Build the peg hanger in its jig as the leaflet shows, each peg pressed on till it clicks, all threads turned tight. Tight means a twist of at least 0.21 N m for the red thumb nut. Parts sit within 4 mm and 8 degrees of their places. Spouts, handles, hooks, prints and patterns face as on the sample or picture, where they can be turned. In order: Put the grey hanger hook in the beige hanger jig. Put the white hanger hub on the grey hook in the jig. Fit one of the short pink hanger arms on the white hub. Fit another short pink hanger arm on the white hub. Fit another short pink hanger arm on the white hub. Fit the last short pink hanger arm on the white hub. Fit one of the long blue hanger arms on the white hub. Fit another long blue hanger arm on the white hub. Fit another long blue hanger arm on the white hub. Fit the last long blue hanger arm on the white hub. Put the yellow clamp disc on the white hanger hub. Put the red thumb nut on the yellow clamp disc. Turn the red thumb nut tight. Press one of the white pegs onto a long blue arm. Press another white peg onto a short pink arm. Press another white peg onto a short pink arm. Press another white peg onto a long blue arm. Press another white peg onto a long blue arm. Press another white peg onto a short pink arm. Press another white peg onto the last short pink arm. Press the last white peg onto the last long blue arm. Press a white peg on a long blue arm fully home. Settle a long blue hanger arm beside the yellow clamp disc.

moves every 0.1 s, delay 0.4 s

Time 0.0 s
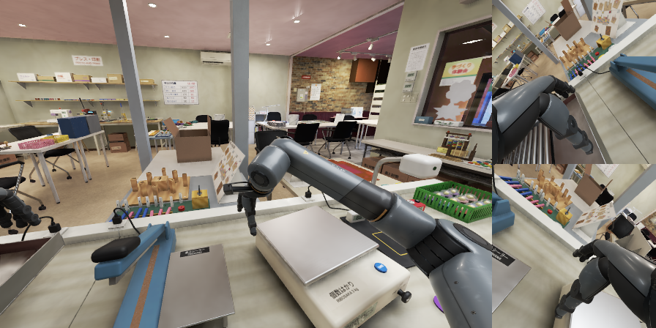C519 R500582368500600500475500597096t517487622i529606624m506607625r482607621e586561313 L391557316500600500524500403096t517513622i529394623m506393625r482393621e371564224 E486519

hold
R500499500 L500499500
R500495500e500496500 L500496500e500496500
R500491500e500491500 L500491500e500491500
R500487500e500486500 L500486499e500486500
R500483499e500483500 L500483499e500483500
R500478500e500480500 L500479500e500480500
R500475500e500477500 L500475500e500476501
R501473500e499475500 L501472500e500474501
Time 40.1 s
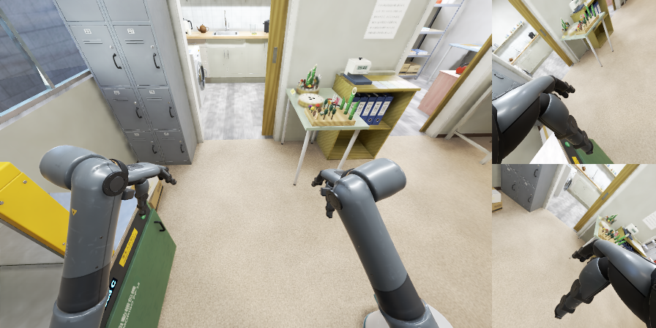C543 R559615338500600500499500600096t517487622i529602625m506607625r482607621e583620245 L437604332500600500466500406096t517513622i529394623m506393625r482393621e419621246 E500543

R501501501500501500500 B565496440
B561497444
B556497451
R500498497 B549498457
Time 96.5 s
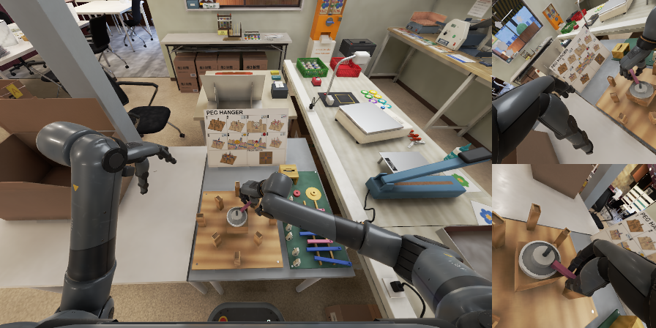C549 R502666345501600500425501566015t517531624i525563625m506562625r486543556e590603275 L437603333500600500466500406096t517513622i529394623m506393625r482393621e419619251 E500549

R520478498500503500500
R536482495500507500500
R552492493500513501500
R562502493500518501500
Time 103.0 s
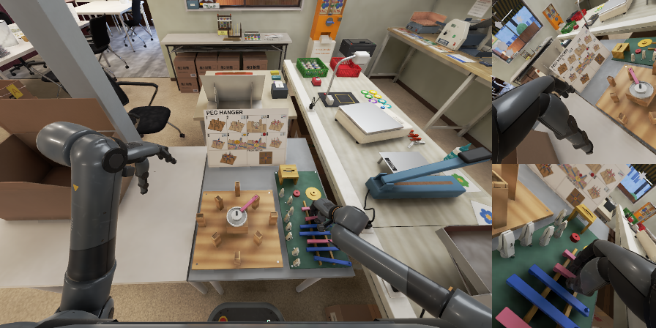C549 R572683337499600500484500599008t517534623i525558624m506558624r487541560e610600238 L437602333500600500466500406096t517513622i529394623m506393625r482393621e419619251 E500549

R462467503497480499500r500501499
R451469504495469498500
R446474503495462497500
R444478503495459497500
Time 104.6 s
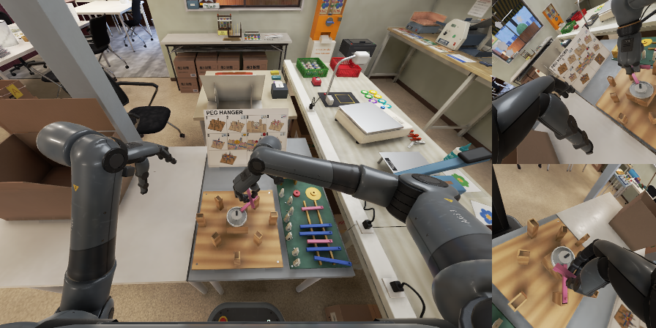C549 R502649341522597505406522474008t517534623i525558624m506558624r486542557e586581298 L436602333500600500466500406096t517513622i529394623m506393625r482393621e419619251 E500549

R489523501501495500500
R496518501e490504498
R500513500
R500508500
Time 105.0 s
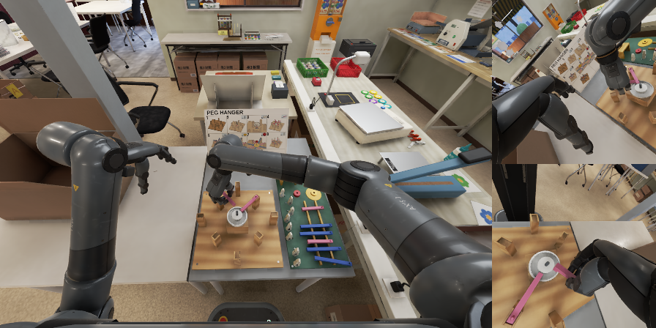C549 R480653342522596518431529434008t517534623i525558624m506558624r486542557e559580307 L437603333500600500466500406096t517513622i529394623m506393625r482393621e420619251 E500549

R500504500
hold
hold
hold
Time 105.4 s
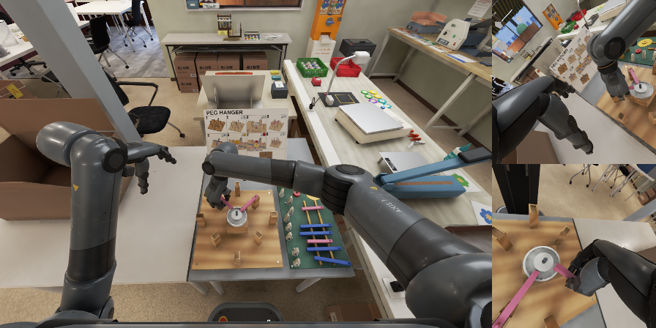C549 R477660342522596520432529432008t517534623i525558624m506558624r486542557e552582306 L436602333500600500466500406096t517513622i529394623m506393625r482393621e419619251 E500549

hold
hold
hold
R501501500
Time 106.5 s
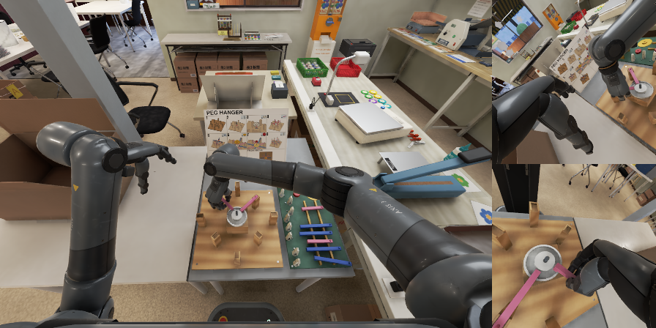C549 R478662342521596519432528432008t517534623i525558624m506558624r486542557e552583305 L437602333500600500466500406096t517513622i529394623m506393625r482393621e419619251 E500549

R502502502491504508500t500499500m500502501
Rt500498500i500502500m500503500
Rt500498500i500503500m500503500
Rt500497500i500503500m500504500
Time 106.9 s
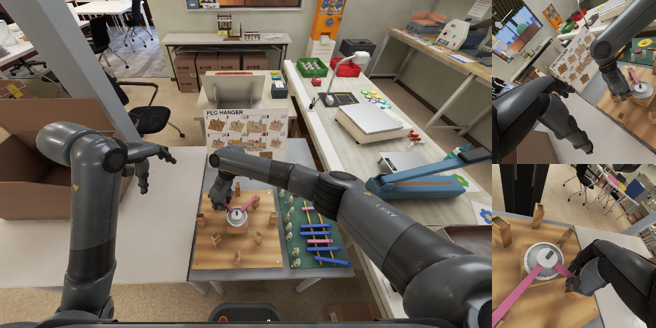C549 R478665342506600507436509424008t517534623i525559624m506558624r486542557e549586304 L437602333500600500466500406096t517513622i529394623m506393625r482393621e419619251 E500549

Ri500503500m500504500r500499502
Rr500499505
Rr500499505
R501494500i500501500r500499506
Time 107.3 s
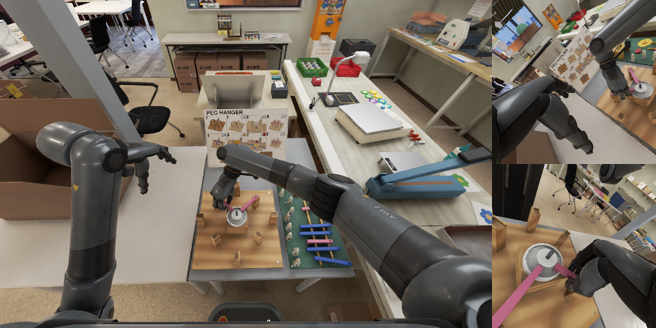C549 R478666342499600498433498426012t517532624i525560624m506560625r486542557e547586303 L437603333500600500466500406096t517513622i529394623m506393625r482393621e419619251 E500549

R502485500r500499505
R510478500500499500500r500499504
R524476500500498500500r500500503
R541481501500494500500e539492503
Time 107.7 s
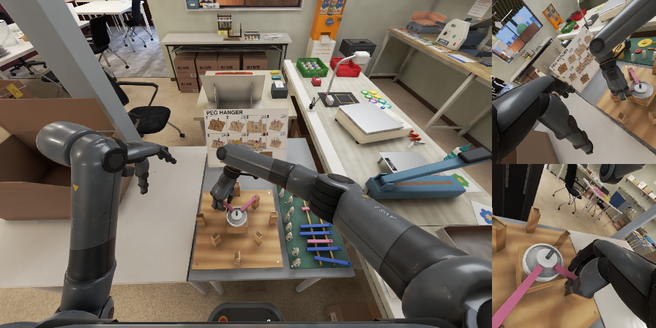C549 R478666342500600498433499426018t517529624i525564624m506564625r487541560e547586303 L436602333500600500466500406096t517513622i529394623m506393625r482393621e419619251 E500549

R555489501500489500500r500500501e539491501
R563497502500486500500e536493498
R565504501499484500500
R566509501499483499500
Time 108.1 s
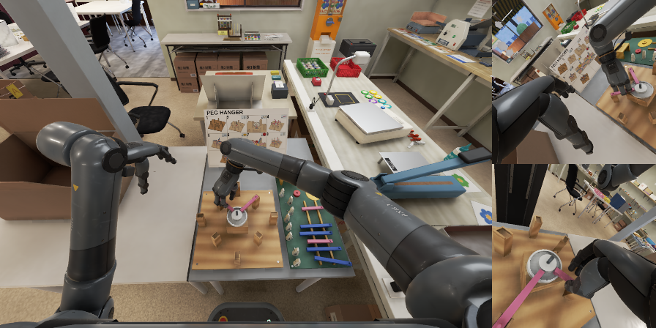C549 R483658343500600499434499425019t517529624i525564624m506565625r487540566e556585304 L437603333500600500466500406096t517513622i529394623m506393625r482393621e419619251 E500549

R566511501500482499500
R567511502500482499500
R566511502500482500500e521494494
R565512501500483500500e520493494
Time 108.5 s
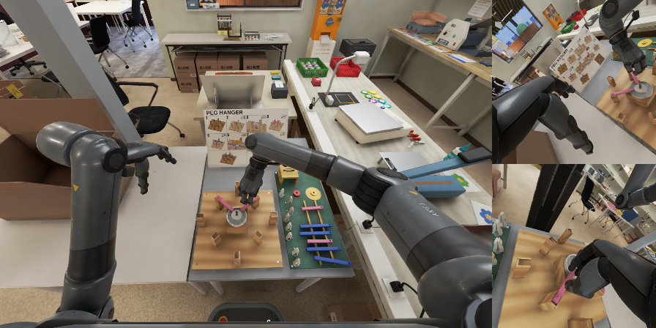C549 R508656344499600499449499414019t517529624i525564624m506565625r487540567e572582303 L436603333500600500466500406096t517513622i529394623m506393625r482393621e419619251 E500549

R564512502500483499500e516495494
R562515501500484499500e513498494
R557518501500486499500
R546520501500490499500
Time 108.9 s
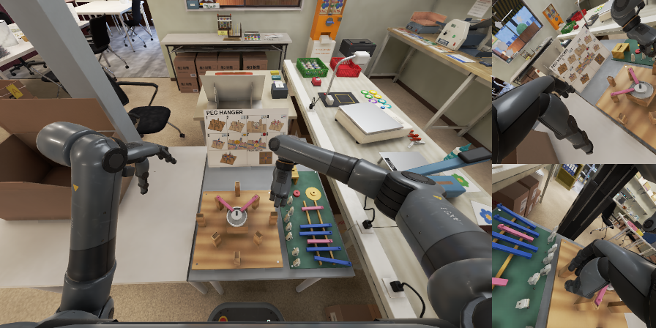C549 R533660344500600500470500405019t517529624i525564624m506565625r487540567e583581300 L437603333500600500466500406096t517513622i529394623m506393625r482393621e419619251 E500549

R534521501501494500500
R521520501501497500500
R510518500
R503515500
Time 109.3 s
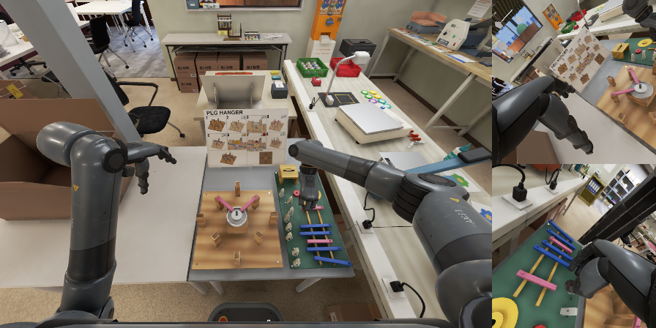C549 R563667345500600500496500400019t517529624i525564624m506565625r487540567e589580297 L437603333500600500466500406096t517513622i529394623m506393625r482393621e419619251 E500549

R500510500
R500505500
hold
hold
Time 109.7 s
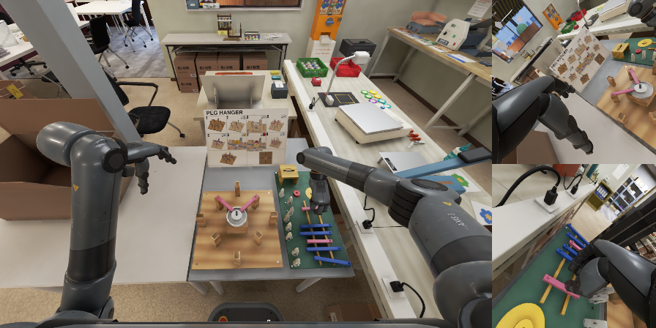C549 R573675345500600500502500400019t517529624i525564624m506565625r487540567e586583297 L436603333500600500466500406096t517513622i529394623m506393625r482393621e419619251 E500549

hold
hold
R499501503500498500500
R498502506500496500500
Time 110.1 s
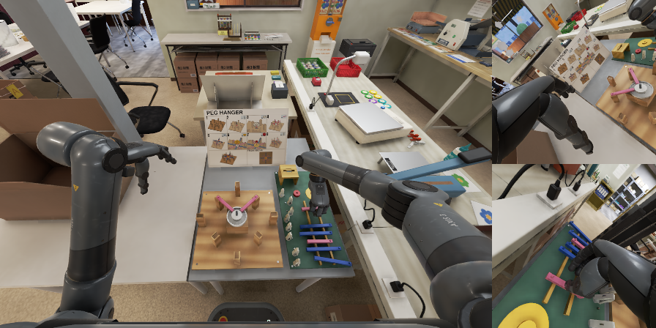C549 R573678345500600500502500400019t517529624i525564624m506565625r487540567e585584297 L436603333500600500466500406096t517513622i529394623m506393625r482393621e419619251 E500549

R497503507500495500500
R498504507500496500500
R499507504500497500500
R500510501
R500510500
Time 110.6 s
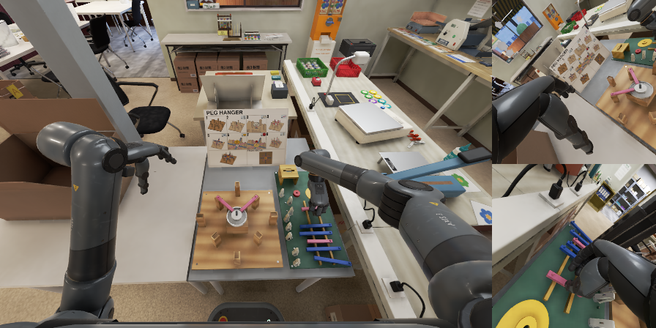C549 R573679346500600500504500400019t517529624i525564624m506565625r487540567e582585298 L436603333500600500466500406096t517513622i529394623m506393625r482393621e419619251 E500549

R500507500
R500503500
hold
R500500500
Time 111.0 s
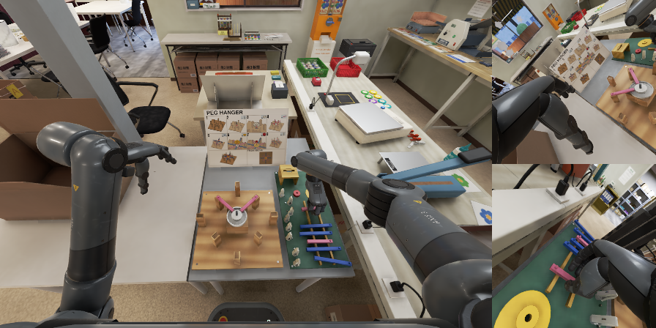C549 R573682348500600500509500400019t517529624i525564624m506565625r487540567e576587299 L437603333500600500466500406096t517513622i529394623m506393625r482393621e419619251 E500549

Rt500505500i500496500m500495500
hold
Rt500505500i500495500m500495500
Rt500505500i500495500m500495500
Rt500500499i500495500m500495500
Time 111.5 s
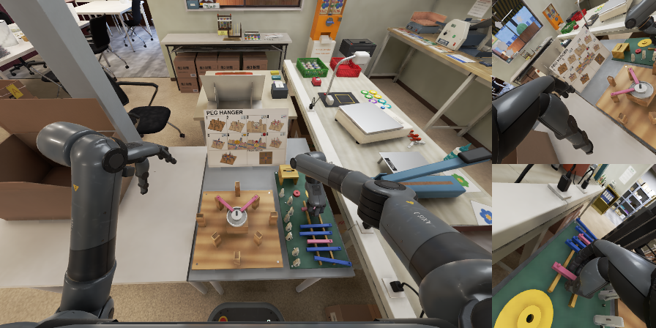C549 R573684348500600500509500400019t517529624i525564624m506565625r487540567e573588300 L437603333500600500466500406096t517513622i529394623m506393625r482393621e419619251 E500549

Rt500503499i500499499m500499499
Rt501507498i500498499m500498498r500500498
Rt501513497i500498499m500498498r500500497
Ri500496499m500496498
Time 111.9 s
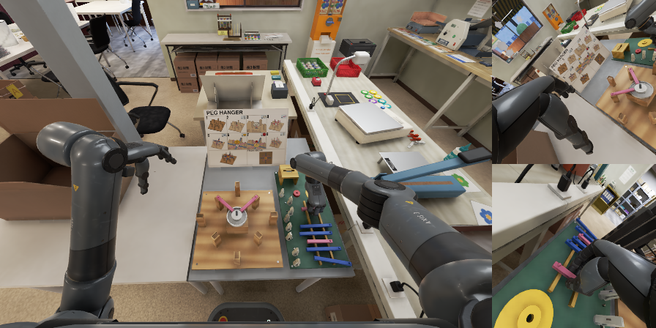C549 R573684348500600500509500400010t517533624i525560625m506560625r487540567e573588300 L437603333500600500466500406096t517513622i529394623m506393625r482393621e419619251 E500549

Ri500494498m500495498r500500497
Rm500494498r500500497
hold
Rr500500497
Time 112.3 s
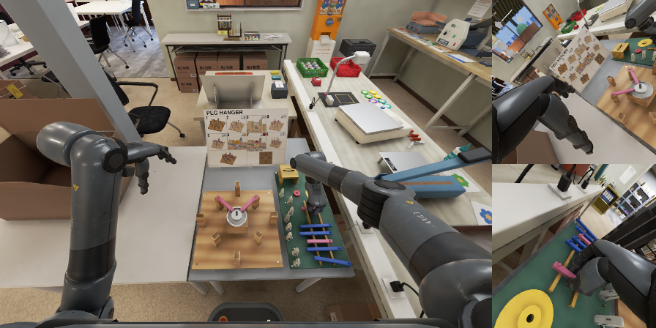C549 R573684348500600500509500400008t517535623i525560625m506559624r487540565e573588300 L437603333500600500466500406096t517513622i529394623m506393625r482393621e419619251 E500549

R500495500
R500486500
R497476498500501500500r500501497
R491467496501503500500e535481495
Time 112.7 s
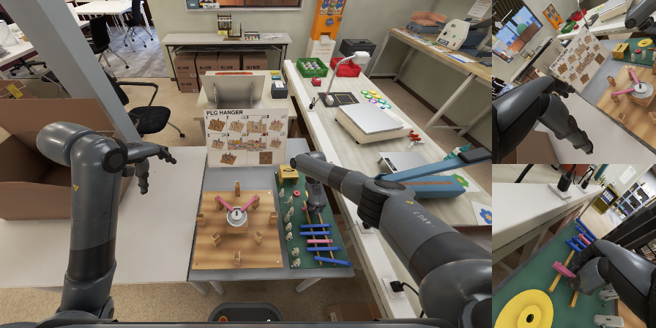C549 R573684348500600500509500400008t517535624i525559625m506559625r487540562e573588300 L437603333500600500466500406096t517513622i529394623m506393625r482393621e419619251 E500549

R480462491503507499500e537480492
R466461485505513500500e536481488
R453466479506518500500r500501499
R446474476507520499500
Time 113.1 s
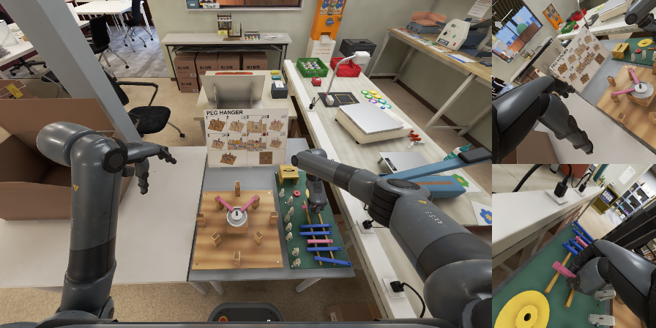C549 R572678348500600500509500400008t517535624i525559625m506559625r487541559e580585299 L437603333500600500466500406096t517513622i529394623m506393625r482393621e419619251 E500549

R441483474507520499500
R439489474507520499500
R438493474507521498500
R437495474507521497500e491508503
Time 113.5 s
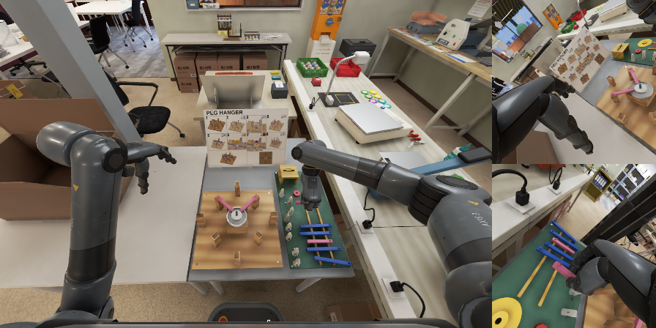C549 R559662343502600508492508401008t517535624i525559625m506559625r487542557e595577294 L436603333500600500466500406096t517513622i529394623m506393625r482393621e419619251 E500549

R440496475506519497500
R444498477505517497500
R452501481504513498500
R462504484503508499500
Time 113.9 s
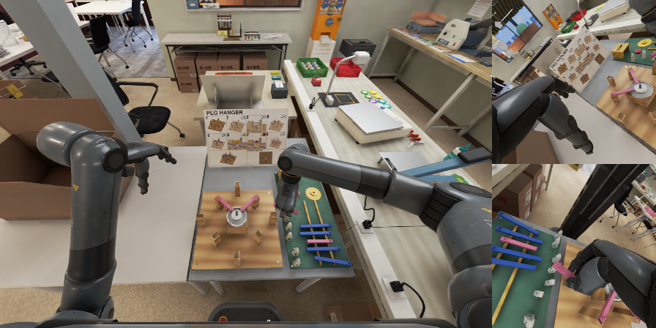C549 R534656332509598518463520409008t517535624i525559625m506559625r486542556e597579291 L436603333500600500466500406096t517513622i529394623m506393625r482393621e419619251 E500549

R474508489502504500500
R485511494
R494511498
R498509499
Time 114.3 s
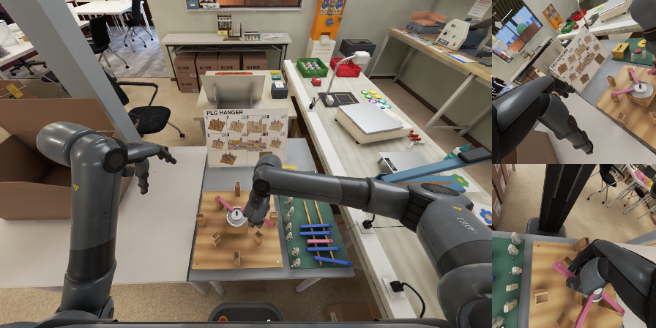C549 R511655323518596522444529422008t517535624i525559625m506559625r486542556e590584294 L437603333500600500466500406096t517513622i529394623m506393625r482393621e419619251 E500549

R500506499
hold
hold
hold
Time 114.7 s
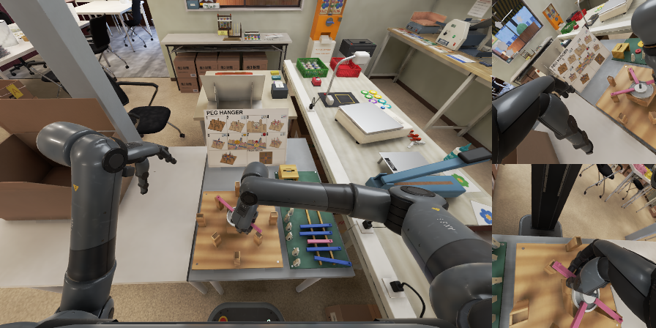C549 R503659320520595523441530425008t517535624i525559625m506559625r486542556e584587295 L437603333500600500466500406096t517513622i529394623m506393625r482393621e419619251 E500549

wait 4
R501500500499500500500
R501502500498500501500
R501508500498501501500
R500512500498502501500
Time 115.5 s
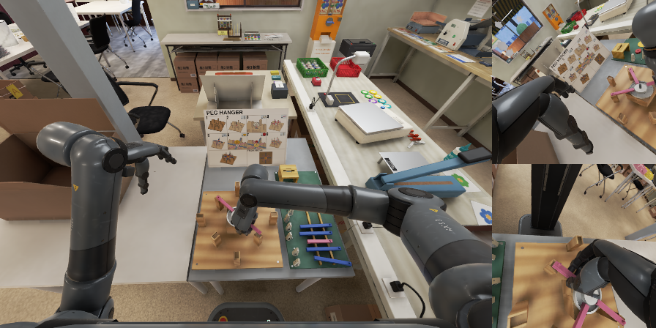C549 R503661319519595523441530425008t517535624i525559625m506559625r486542556e584588295 L437603333500600500466500406096t517513622i529394623m506393625r482393621e419619251 E500549

R500510500494506505500
R501505501489509511500t501508498i500496499m500496498
R503502503486504514500t500503499i500499499m500499499
R503502504487498513500t500499500i500501500m500501500
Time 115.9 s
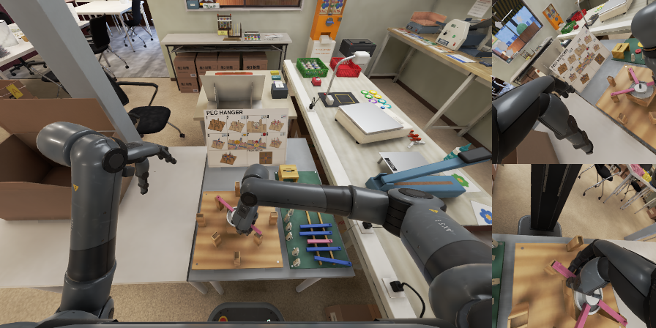C549 R503662319518596521440528425008t517535624i525559625m506559625r486542556e584588294 L437603333500600500466500406096t517513622i529394623m506393625r482393621e419619251 E500549

R501501503492496509500t500499500i500502500m500501500
R500500501t500498500i500502500m500502500
Rt500498500i500502500m500503500
Rt500495500i500504500m500505500r500499502
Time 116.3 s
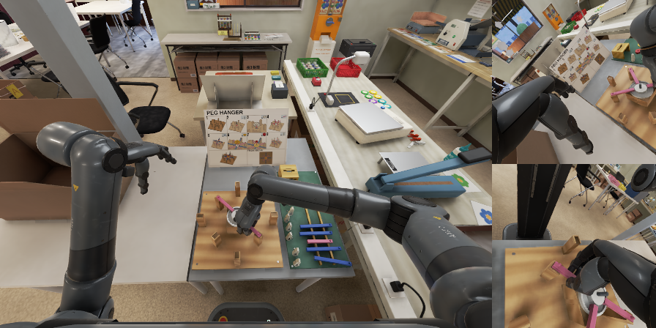C549 R503665319507600506432509427008t517535624i525559625m506559625r486542556e586591292 L437603333500600500466500406096t517513622i529394623m506393625r482393621e419619251 E500549

Rt500496500i500503500r500499505
Rm500502500r500498506
R500497500r500499506
R501489500r500499505
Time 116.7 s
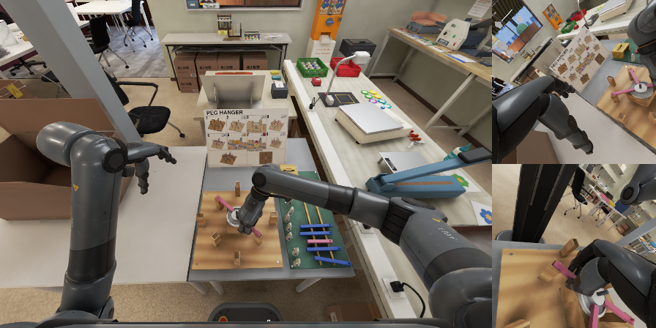C549 R503666320499600499435498424012t516533624i525562624m506561625r486542556e585592291 L437603333500600500466500406096t517513622i529394623m506393625r482393621e419619251 E500549

R506481499r500500504
R520478498500497499500
R536481496500493499500
R551491494500487500500
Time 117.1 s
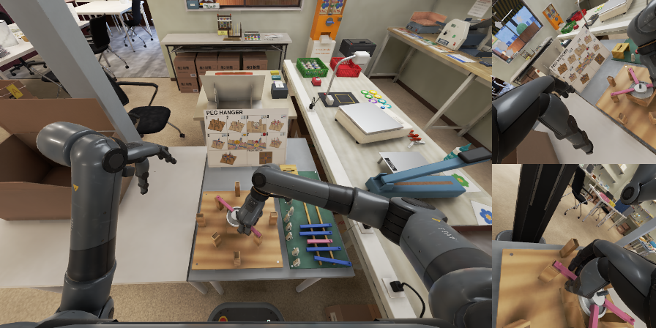C549 R503665319499600499435499424020t516529624i525565624m506565625r487540562e585592291 L437603333500600500466500406096t517513622i529394623m506393625r482393621e419619251 E500549

R561502493500481500500e527485488
R565511493500478499500e524484489
R566515493499478499500t500503500i500497500m500497500
R565518493499478499500t501505499i500499500m500498499
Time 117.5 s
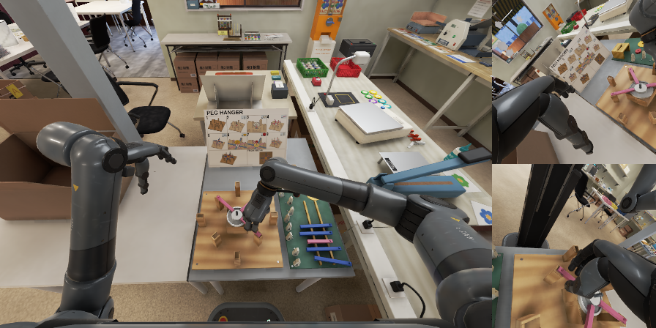C549 R511657319500600499438500421020t516529624i525565624m506565625r487540566e593587290 L437603333500600500466500406096t517513622i529394623m506393625r482393621e419619251 E500549

R564519493500478499500t500501500m500499500
R560520493500479499500t500501500i500499500m500499500
R554521494500482499500
R542520496500488499500
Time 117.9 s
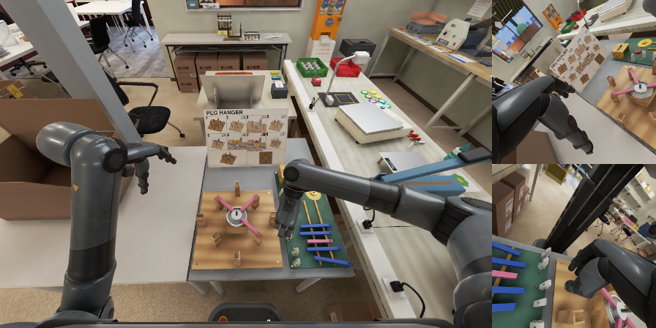C549 R538660316500600500464500407019t516529624i525564625m506564625r487540566e603581284 L436603333500600500466500406096t517513622i529394623m506393625r482393621e419619251 E500549

R531519496500493500500
R518517498
R509514499501499499500
R503511500
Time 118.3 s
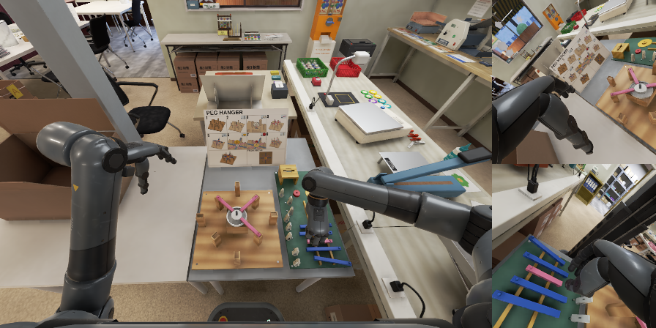C549 R563669314500600500493500400015t517531624i525563625m506562625r487540566e609579279 L436602333500600500466500406096t517513622i529394623m506393625r482393621e419619251 E500549

R501507500
R500503500500500500500
hold
hold
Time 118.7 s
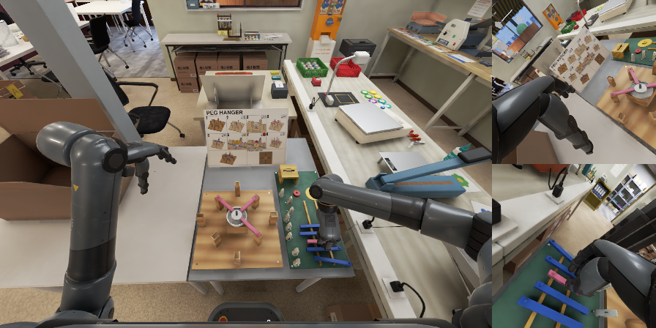C549 R573676312501600500500500400014t517532624i525562625m506562625r487540566e610580276 L436603333500600500466500406096t517513622i529394623m506393625r482393621e419619251 E500549

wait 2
R499503501499500501500
R499506501
R499507501
R500505500500499500500
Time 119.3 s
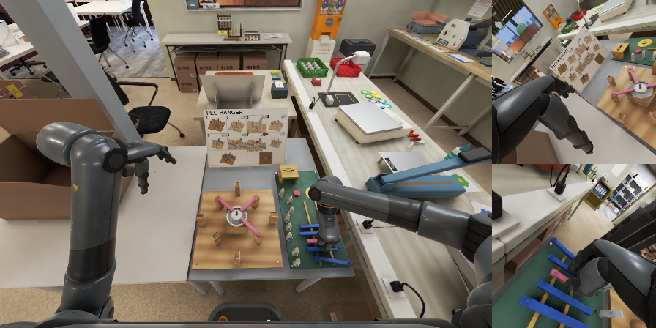C549 R573678312501600500500500400014t517532624i525562625m506562625r487540566e610581277 L436603333500600500466500406096t517513622i529394623m506393625r482393621e419619251 E500549

R500504500
R500503500t500497500i500503500m500503500
Rt500491500i501508500m500508500
Rt500490500i501509500m500509500
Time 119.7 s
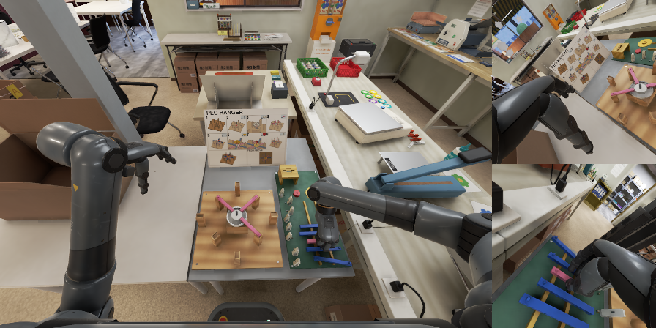C549 R573680313500600499500499400014t517532624i525562625m506562625r487540566e608582277 L437603333500600500466500406096t517513622i529394623m506393625r482393621e419619251 E500549

R499500499t500493500m500507500
hold
hold
hold
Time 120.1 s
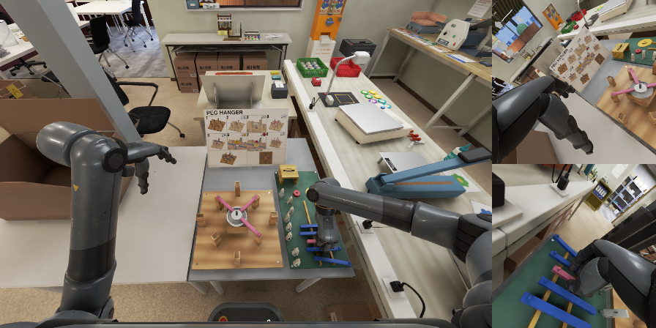C549 R573681313500600499501499400020t517529624i525565624m506565625r487540566e608583277 L437603333500600500466500406096t517513622i529394623m506393625r482393621e419619251 E500549

hold
hold
R500500499
hold
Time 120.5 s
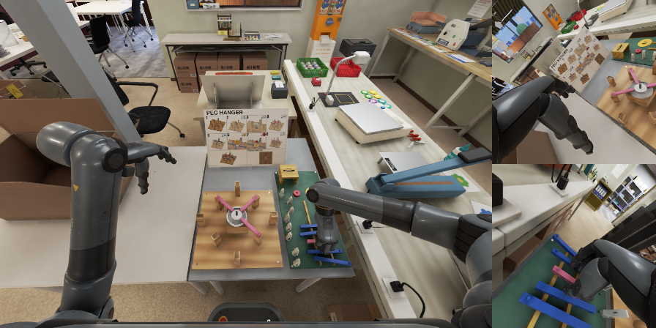C549 R572681313500600499500499400033t517522624i526571625m506572625r487540566e608583277 L437603333500600500466500406096t517513622i529394623m506393625r482393621e419619251 E500549

R500500499
R500500499
hold
R500500499t500504500i500498500m500497500
Rt500506500i499492500m500495500
R500499500t500506500i500496500m500495500
R500499501t500505500i500495500m500495500
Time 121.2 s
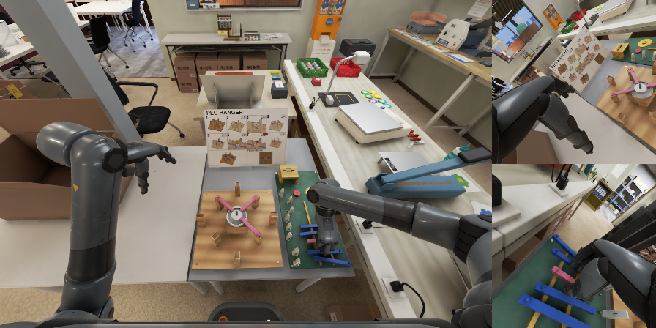C549 R572681312500600499500499400033t517522624i526572625m506572625r487540566e608583277 L437603333500600500466500406096t517513622i529394623m506393625r482393621e419619251 E500549

Rt500504500i500496500m500495500
R500500501t500501500i500499500m500499500
Rt501506498i500497499m500497499r500500499
R500500501t500501500i500499500m500499500r500500501
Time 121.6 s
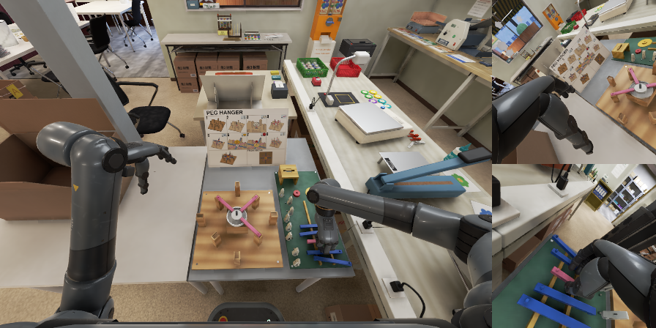C549 R572681312500600499500499400023t517528624i525566625m506567625r487540566e608583277 L437603333500600500466500406096t517513622i529394623m506393625r482393621e419619251 E500549

R500500501t500505499i500497500m500497500r500500499
R500502501t500506498i500496499m500496499r500500497
R500504501t500499500i500499500m500499500r500500501
R500506500t500497501r500500501
R500506500t500495502i500502501m500502501r500500502
